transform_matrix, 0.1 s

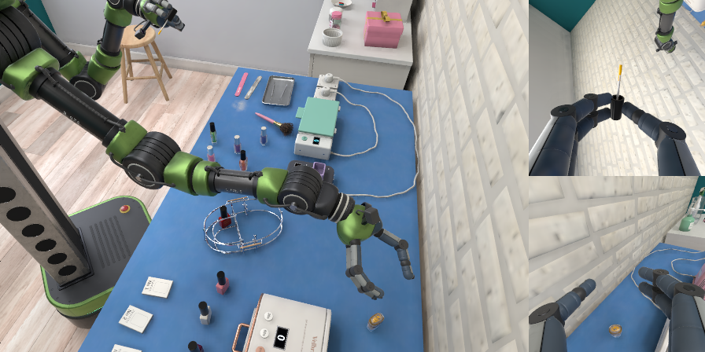R 549 -933 997, -5 -94 -34, -100 5 0, 59, tips 0 -38 145, 12 38 147, -12 38 147. L 451 -195 1226, 5 -95 30, 64 -20 -74, 11, tips 0 14 143, 12 -14 145, -12 -14 145. Camera 199 -1066 1609, 34 57 -74, 86 -51 0
right matrix: -0.017 -0.999 -0.050 0.549 -0.339 0.053 -0.939 -0.933 0.941 0.001 -0.339 0.997; gripper: 0.059; thumb: 0.000 -0.038 0.145; index: 0.012 0.038 0.147; middle: -0.012 0.038 0.147
left matrix: -0.769 0.638 0.046 0.451 -0.226 -0.203 -0.953 -0.195 -0.598 -0.743 0.300 1.226; gripper: 0.011; thumb: 0.000 0.014 0.143; index: 0.012 -0.014 0.145; middle: -0.012 -0.014 0.145

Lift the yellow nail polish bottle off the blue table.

right matrix: -0.014 -0.999 -0.045 0.554 -0.340 0.047 -0.939 -0.930 0.940 0.002 -0.340 0.997; thumb: 0.000 -0.039 0.145
left matrix: -0.615 0.788 -0.007 0.442 -0.197 -0.162 -0.967 -0.175 -0.763 -0.593 0.255 1.229; gripper: 0.000; thumb: 0.000 -0.005 0.135; index: 0.012 0.005 0.136; middle: -0.012 0.004 0.137
